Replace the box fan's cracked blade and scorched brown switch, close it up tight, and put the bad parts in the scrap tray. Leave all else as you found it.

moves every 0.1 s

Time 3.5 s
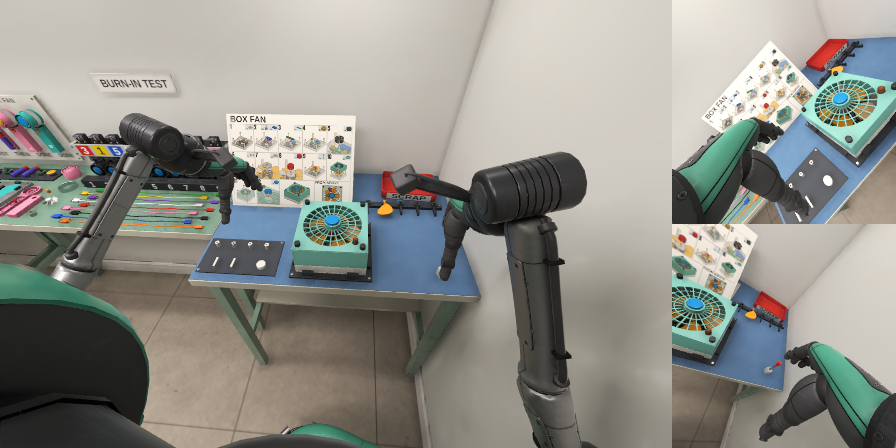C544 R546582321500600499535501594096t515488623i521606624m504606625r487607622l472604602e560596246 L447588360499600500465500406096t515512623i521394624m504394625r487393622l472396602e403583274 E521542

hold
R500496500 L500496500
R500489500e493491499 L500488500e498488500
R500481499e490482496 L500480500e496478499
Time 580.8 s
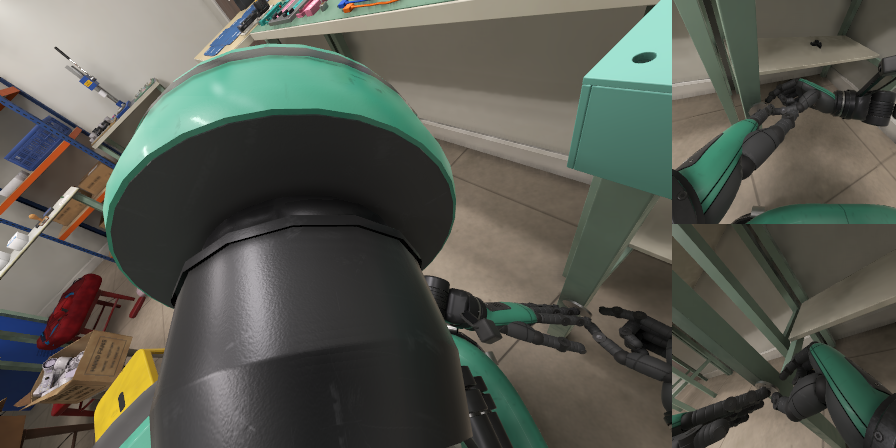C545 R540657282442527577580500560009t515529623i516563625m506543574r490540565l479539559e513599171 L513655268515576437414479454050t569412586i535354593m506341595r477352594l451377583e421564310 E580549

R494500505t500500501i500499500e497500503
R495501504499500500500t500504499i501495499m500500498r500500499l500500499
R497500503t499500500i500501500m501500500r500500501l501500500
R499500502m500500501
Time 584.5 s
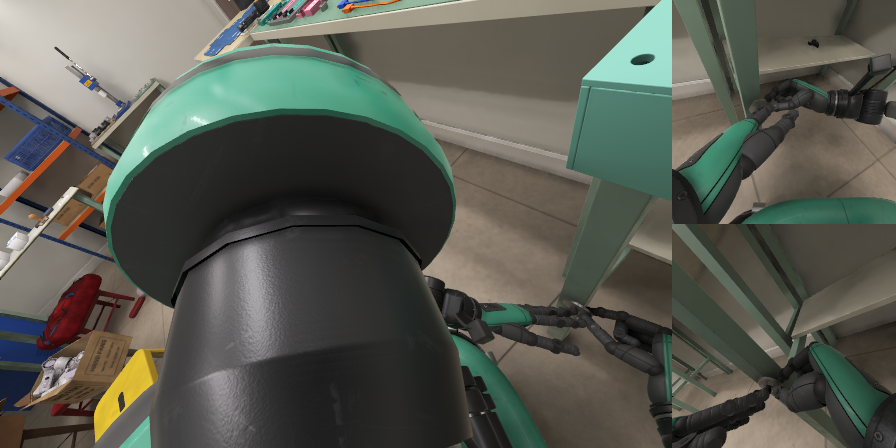C545 R538657284442528577580501560000t517539624i520552625m507545563r490542556l478542551e512599172 L511655267514576436413479455051t569412586i535354593m509338589r477352594l451377583e420562311 E580549

L487494500m498497493
R499499498 L484492501m498499496
R500499497t502517494i499484493r500501500 L482490501m498503505
R501500496t503511497i498490496 L481489502m498505508
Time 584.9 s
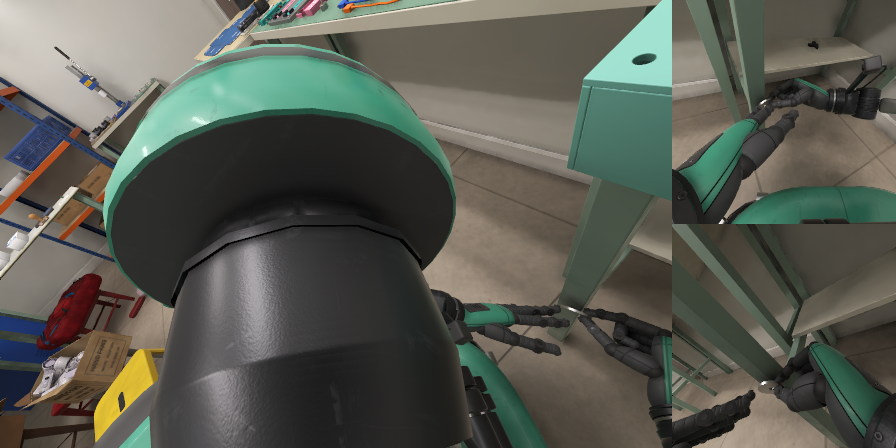C545 R537657283442528577580500560000t515540624i519553625m507545562r490542556l478542551e511599171 L504651268515576437413480455051t569412586i535354593m507338590r477352594l451377583e415556309 E580549

R502500494t504507498i498493497r500501499 L484490502m499504507
R502500494 L489493502
R502499497 L495496500m500501500
Lm500500501
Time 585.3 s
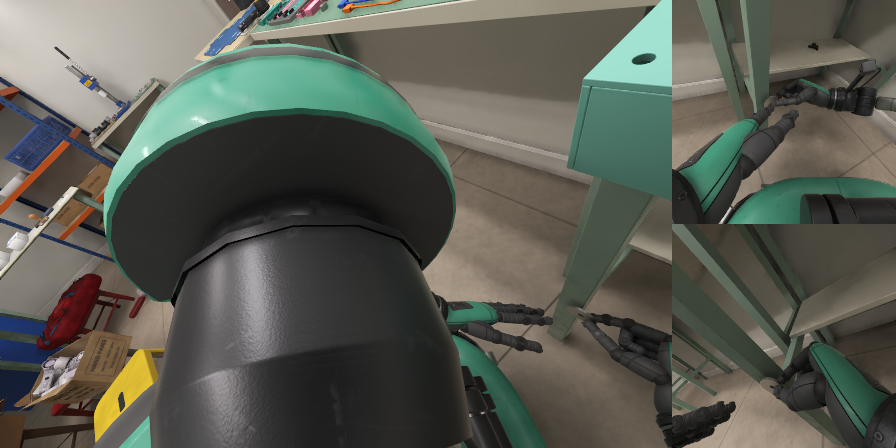C545 R538657281442528577580500560000t516539624i516554625m507546562r490543555l478542551e511599170 L499648268515576437413480455049t569412586i535354593m506343598r477352594l451377583e413550309 E580549

hold
hold
hold
B499497502
B496490508
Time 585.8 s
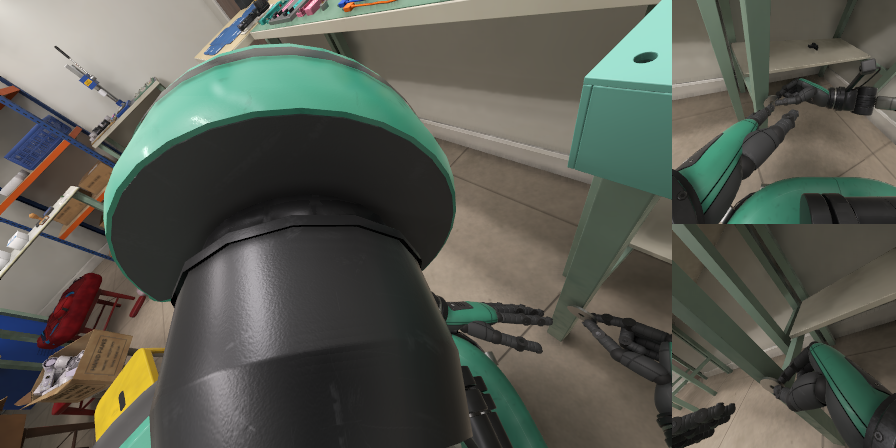C545 R538657281442528577580501560000t516539624i516554625m507546562r490543555l478542551e511599170 L499648268515576436413480455049t569412586i535354593m506343598r477352594l451377583e413550309 E580549

L499499500501500500500 B491480517
B486470526
B482462533
B480455538
